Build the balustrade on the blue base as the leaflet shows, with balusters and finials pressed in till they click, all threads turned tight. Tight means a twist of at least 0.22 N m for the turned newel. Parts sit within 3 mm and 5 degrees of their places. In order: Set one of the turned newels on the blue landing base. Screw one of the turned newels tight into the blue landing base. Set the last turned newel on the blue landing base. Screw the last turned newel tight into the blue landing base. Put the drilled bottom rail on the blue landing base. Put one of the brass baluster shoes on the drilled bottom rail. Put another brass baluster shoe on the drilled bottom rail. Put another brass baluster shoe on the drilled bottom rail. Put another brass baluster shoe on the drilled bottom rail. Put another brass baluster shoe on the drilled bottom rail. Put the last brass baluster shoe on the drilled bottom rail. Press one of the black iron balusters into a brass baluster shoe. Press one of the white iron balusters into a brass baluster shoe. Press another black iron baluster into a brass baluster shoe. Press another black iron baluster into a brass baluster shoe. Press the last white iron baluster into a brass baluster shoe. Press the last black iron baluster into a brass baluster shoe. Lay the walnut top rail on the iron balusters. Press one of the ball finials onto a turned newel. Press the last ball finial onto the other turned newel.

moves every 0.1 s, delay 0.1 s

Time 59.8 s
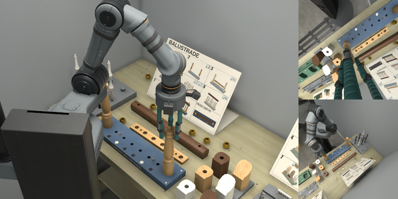C539 R513746508500600500416501555046e470635522

R500500500501452500500
R500500500500452500500
R500500500500451500500
R499500500501451500500
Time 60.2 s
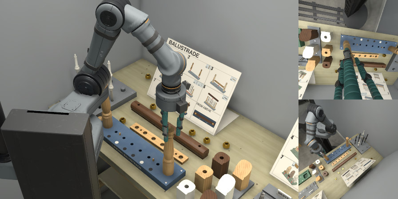C539 R513746508500600500401500484046e470635522

R500500500501451500500
R500500500500451500500
R500500500500450500500
R500500500500451501500
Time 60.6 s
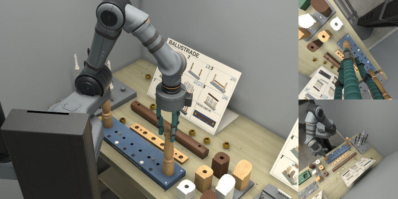C539 R513746508500600500438500421046e471634522

R500500500500452501500
R500500500501456500482
R500500500501471500500
R500500500500487500500
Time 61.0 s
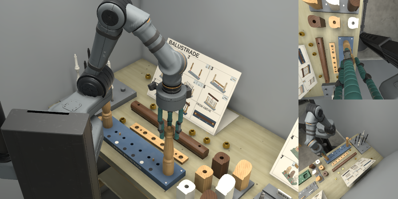C539 R513746508499600499500499400042e471634521

R500500500
hold
hold
R500500500500520500500
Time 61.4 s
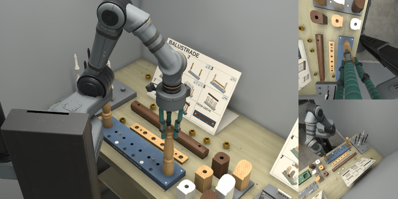C539 R513746508499600499507499400034e471634521

R500500500500539500500
R500501500500545500500
R500501500499544500500
R500501500499544500500
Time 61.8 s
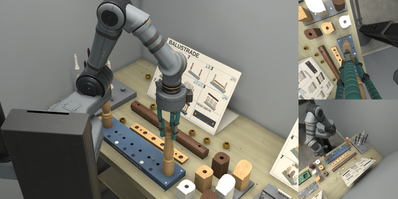C539 R513746508499600500455500411034e471634521

R500501500499545500500
R500501500499545500500
R501501500499544500500
R501501500499544500500
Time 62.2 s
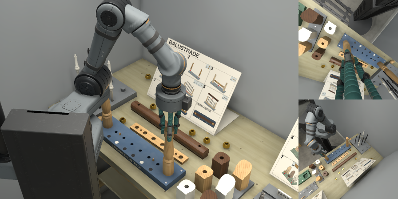C539 R513746508500600500409500459034e471635521

R501501500499543500500
R501500500499535500500
R501500500499525500500
R501500500499514500500
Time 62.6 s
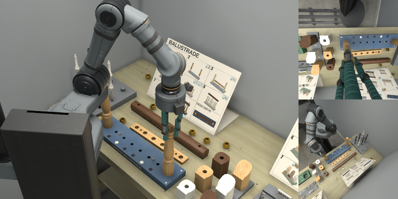C539 R513746508500600500401500513034e470635522

hold
hold
R501500500500502500515
hold
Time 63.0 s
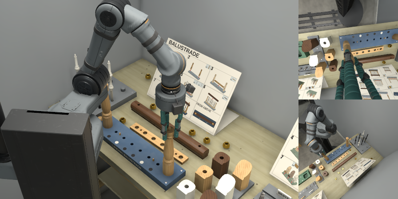C539 R513746508500600500402500520035e470635522

R500500500
hold
hold
hold
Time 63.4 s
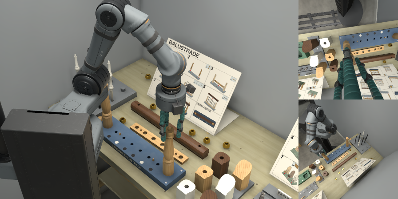C539 R513746508500600500402500521050e470635522

hold
R500488500
R499477502500499500528
R494474511500495500500
R488481522501490500500
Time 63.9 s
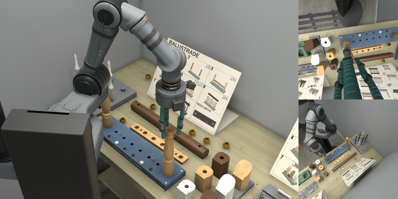C539 R513741508500600500402501521050e467634523

R485499531500485501500
R485519536500481501500
R490533535500480500500
R495538530500481500500
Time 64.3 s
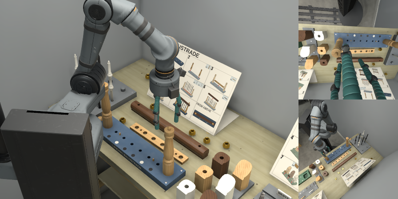C539 R507740520500600500400500499078e461633528

R497541528500481500500
R497541527501481500500
R496541527501481500500
R496542527501481499500
